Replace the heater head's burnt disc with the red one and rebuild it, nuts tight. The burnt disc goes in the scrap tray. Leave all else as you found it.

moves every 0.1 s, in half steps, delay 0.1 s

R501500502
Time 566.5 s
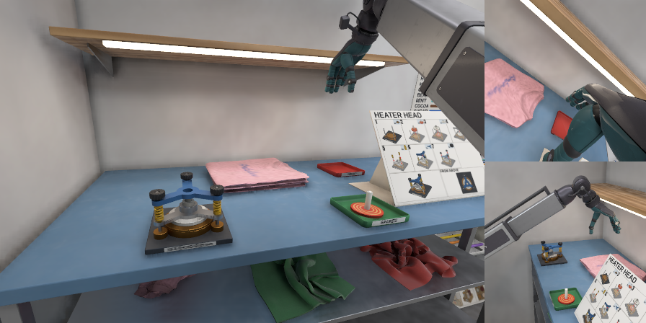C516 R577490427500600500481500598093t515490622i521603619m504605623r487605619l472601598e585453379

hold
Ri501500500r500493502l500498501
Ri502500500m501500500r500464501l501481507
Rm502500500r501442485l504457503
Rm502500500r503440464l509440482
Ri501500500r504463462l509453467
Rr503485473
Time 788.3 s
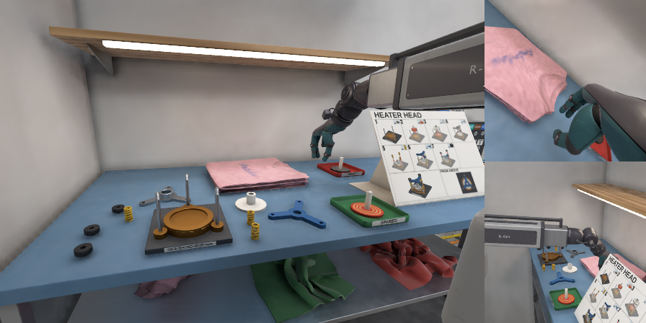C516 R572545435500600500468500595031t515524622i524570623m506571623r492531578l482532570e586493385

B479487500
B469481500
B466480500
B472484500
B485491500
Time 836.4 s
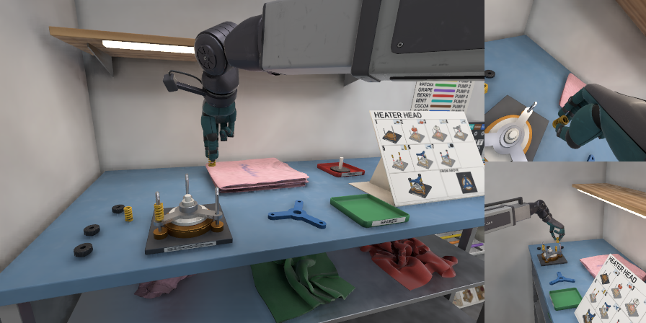C516 R483530373501600499480501598010t515535622i523561622m506558623r492529565l483531558e514480331

R431502520501472502500
R455514515501482502500
R478526509501490502500t499508498l500500499
R493520503
R499508503499498503500
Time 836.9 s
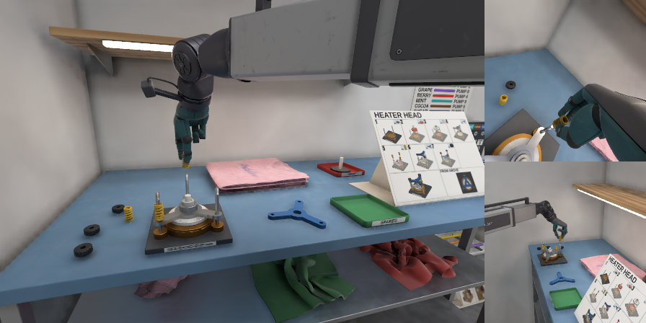C516 R470534376501600500462500592010t515535622i523561622m506558623r492529564l483531557e504482337

hold
hold
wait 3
R504504500498500501500
R508506499
R507508502498500501500
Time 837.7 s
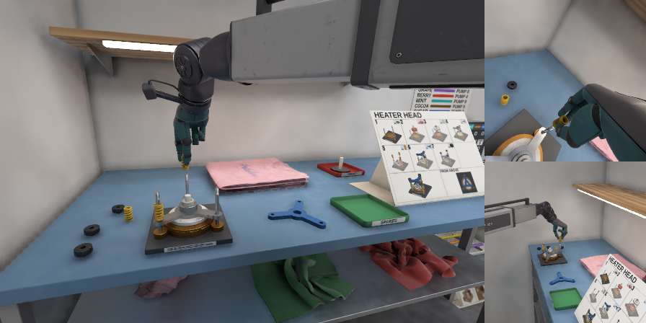C516 R470534376500600499461501592010t515535622i523561622m506558623r492529563l482531556e504484338

R503510503
R501510502
R501510502
hold
R501502502
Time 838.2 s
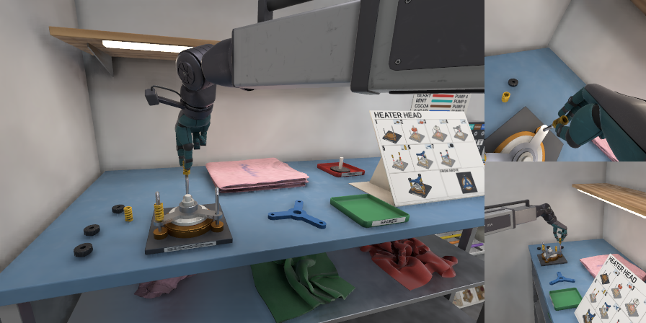C516 R470537376500600498461501592010t515535622i523561622m506558623r492529563l482531556e505486338

hold
R503500501
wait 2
R501506504
R501514504
R501522502
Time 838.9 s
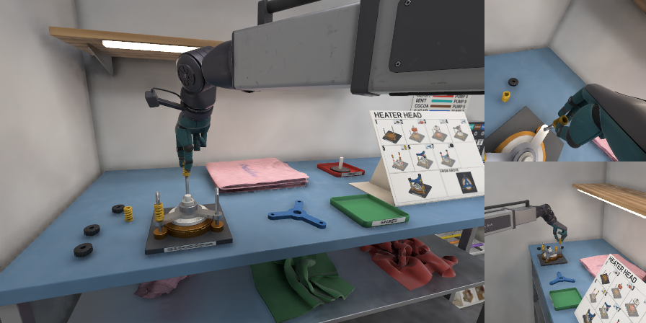C516 R470538376500600498461501592010t515535622i523561622m506558623r492529563l482531556e505487338

R503530501
R503536501
R501538504
R501536504
R501528502
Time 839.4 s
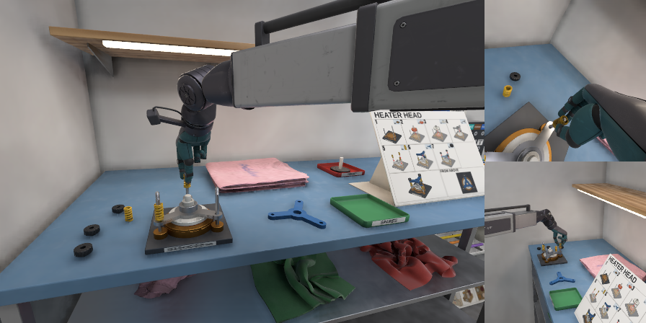C516 R470547376500600498461501592010t515535622i523561622m506558623r492529563l482531556e505494338

R503518501
R503512501
hold
hold
hold
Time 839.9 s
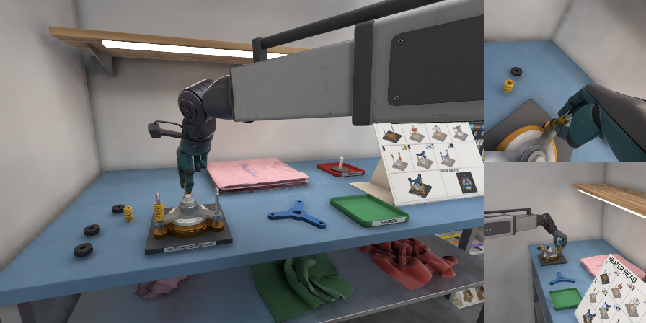C516 R470552376500600498461501592010t515535622i523561622m506558623r492529563l482531556e505498338

R501500502500498500500t499504498i500499500m500496498
R501500502500496500500t501500500i500501500m500501500
Rt500499500
Ri500501500
Rt500499500i500501500m500501500
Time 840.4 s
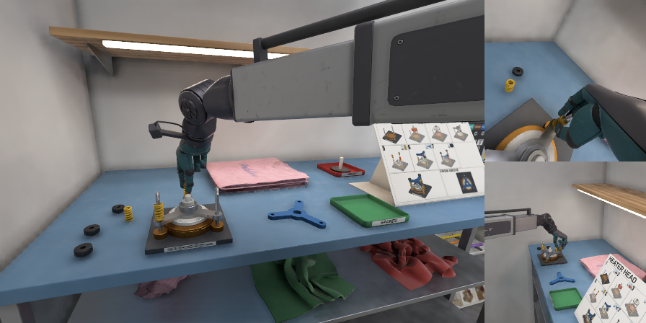C516 R470552376500600498460501592013t515533622i524562622m506560624r492529563l482531556e505498338

R503498503t500499500i500502500
R503486503t500495500i500505501m500505500r500500501l500500501
R501472502t500491500i500510501m500510500r499501505l500500502
R501456502498502501500t500491500i500512501m500511500r499500506l500501507
R501444502i500508500m500507499l500501510
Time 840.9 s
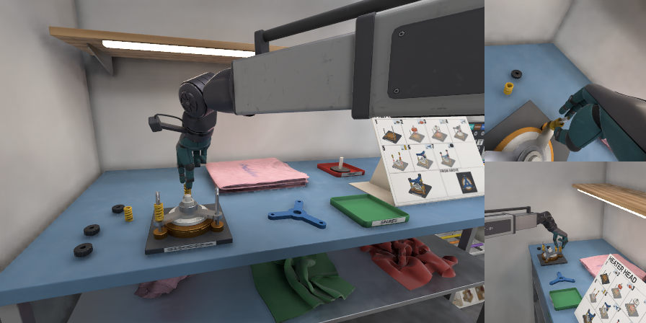C516 R470547376500600498460501592027t515527622i524570623m506568624r492529566l482531558e505495338

R496442500500506500500r500500506l500501507
R489452498500510500500i500500499r500500505
R470470494500516500500i500499500r500501504l500501502
R453486490500524500500i500498500r500501503l500501502
R435494487502534499500i500498500r500502503l500501505
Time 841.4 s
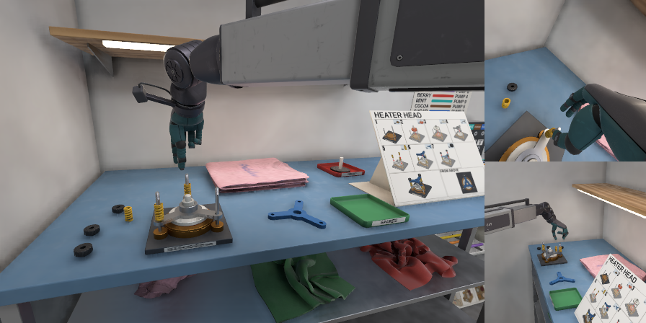C516 R465536375499600498470501595036t515523622i524575623m506572623r492530575l482532566e501485337

R421498485502542499500
R412508483502546499500i500499500l500500501
R411518481502546499500l501500501
R423540483500540500500
R439562487500532500500
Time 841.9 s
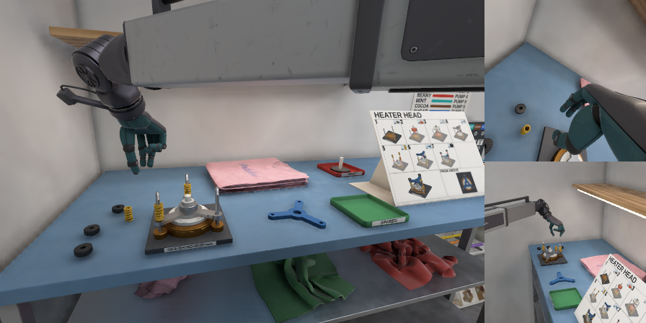C516 R443538370499600500509500600035t515522622i524573623m506572623r492532578l482532570e471486331

R464572495500520500500
R482570498500508500500
R496556500
R501540502
R503522501
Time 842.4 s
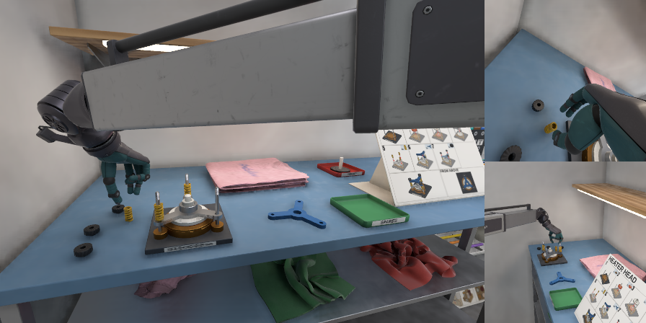C516 R436556368500600500522500598035t515522622i524573623m506572623r492532578l482532570e457501330

hold
R503500501
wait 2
R501506502t500504499i500498500m500497500
R501514502t500506499i500496500m500496500
R501520502t500505500i500496500m500496500
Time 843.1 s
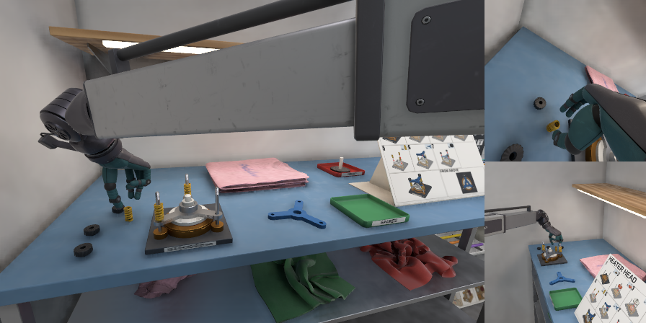C516 R436558368500600500521500598034t515523622i524572623m506572623r492532578l482532570e457504330

R501520502t500504500i500496500m500496500
R501518502t500503500i500496500m500496500
R501516502t500504500i500496500m500496500
R501512502i500496500m500496500
R501506502t500504500i500496500m500496500
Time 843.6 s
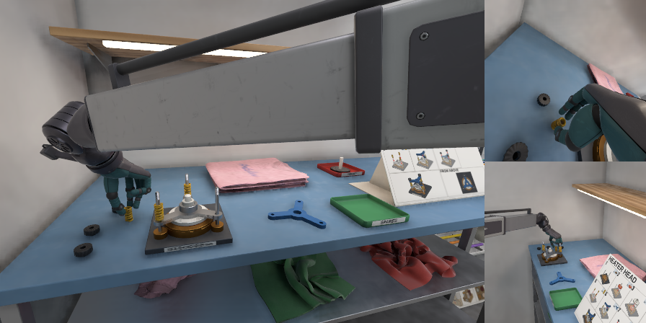C516 R436563368500600500521500598020t515530622i524566623m506565623r492532578l482532570e457509330

Rt499504500i500495499m500496500
R503502501t499504500i500496499m500496500
Rt500499500i500497499m501500500
Rt500503499i500501501m500499500
Rt501508497i499500500m500497498r500499497l501499498
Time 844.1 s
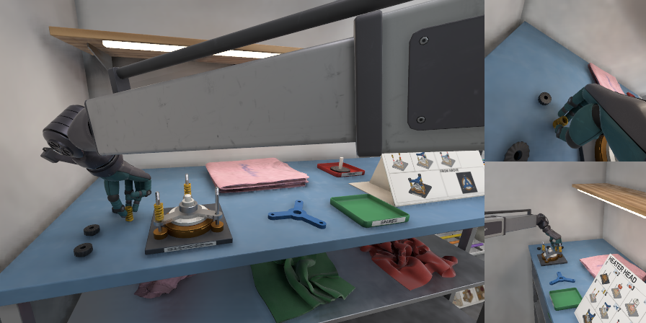C516 R436564368500600500521500598013t515533622i524561622m506561623r492532578l482532570e457510330

Rt501510497i499498500m499496498r500499496l501499496
Rt501506499r500499496
Rt500504499m500497499r500499496l501499496
R501496502r500499496l501499496
R501486502r500499496
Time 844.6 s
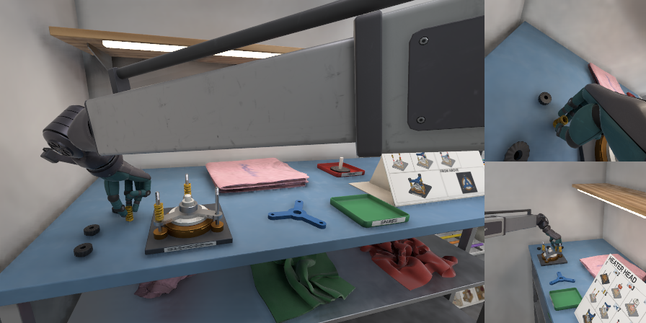C516 R436564368500600500521500598011t516535622i523561623m506560622r492530574l483531566e457510330

R501472504t500505498r500499496l501500497
R503452503r500499496
R503432501
R504416500
R509406501500498500500
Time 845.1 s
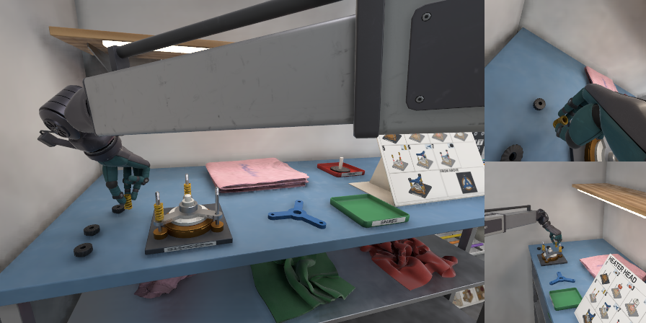C516 R436555368500600500521500598011t516535622i523561623m506560622r492529569l483530561e457501330

R525410497500494500500r499500498
R546420491500488500500t500506498m500497499r500500497l501501499
R570442486500480500500t500507498i500497499m500496499
R585464482499474498500r500500496l501500498
R595482480499472498500t500508498i500496499
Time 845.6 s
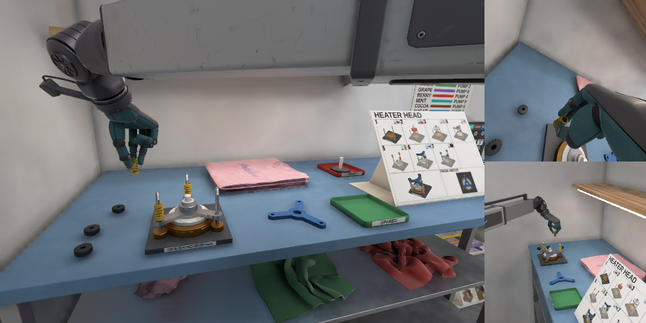C516 R445533366499600500512500599011t516535622i523561623m506560623r492529567l483531560e469482327

R598492481498472501500m500495498r499500497l500500498
R597498479498472501500r499500497
R597500479500472500500
R597500479500472500500
R593500481499474498500
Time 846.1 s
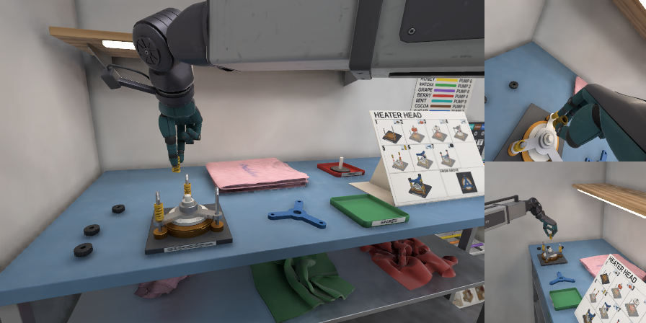C516 R471530360499600500485500599010t516535622i524561622m507560623r492529564l483531557e501480321

R578500485499478498500
R562504489500482500500
R540514493500488500500
R523522498497494499500
R509518501t499506498m499496499
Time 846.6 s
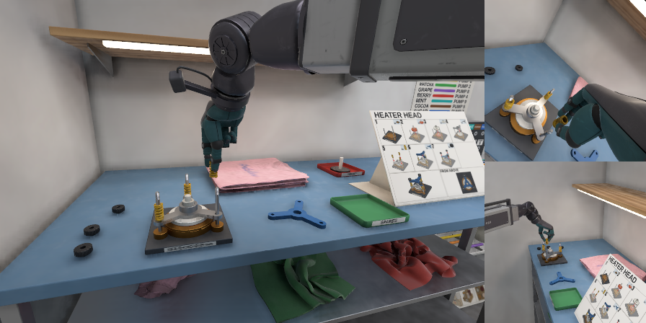C516 R490532355500600500467500594010t516535622i524561622m507560623r492529564l483531557e524482317

Rt499505498i499498500m499497499r500501500l501500502
R503502501500500500500l501500503
Rr500501501
Rl501500503
hold
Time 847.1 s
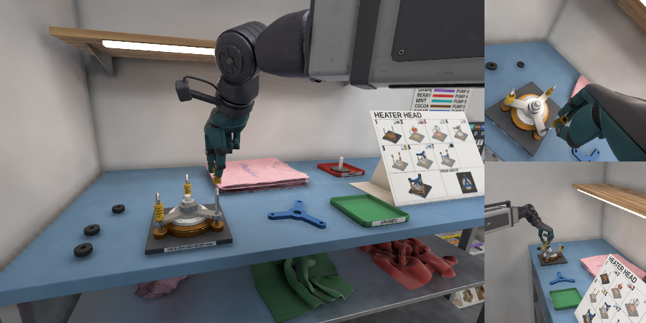C516 R491534355500600500466500594010t515535622i524561623m506560623r492529566l483531559e525483317

hold
R503502501498500505500
R503506501497500508500
R503508501
R501510502
R501512504
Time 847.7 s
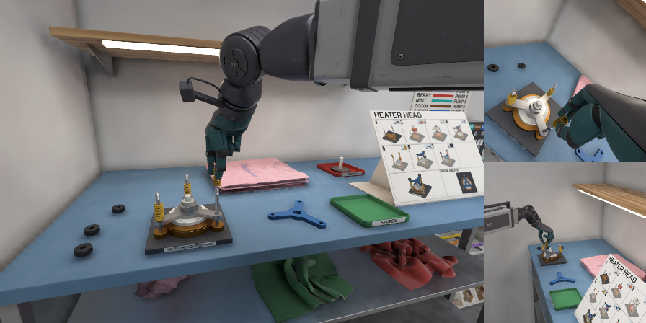C516 R491535355497600498466501594010t515535622i524561623m506560623r492530567l483531559e526484317

R501510504
R503506503
hold
R501502502
R501500502
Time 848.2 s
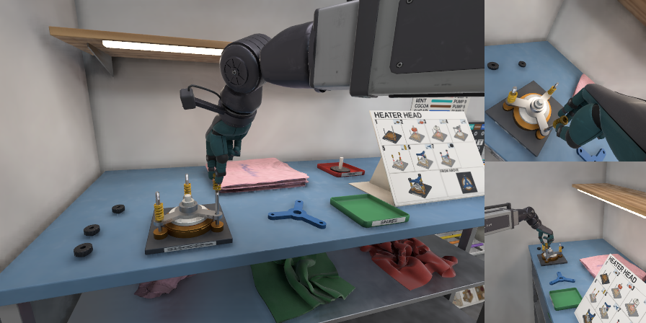C516 R491537355497600498466501594010t515535622i524561623m506560623r492530567l483531559e526486317

hold
hold
R501506504
R501514502
R501524502
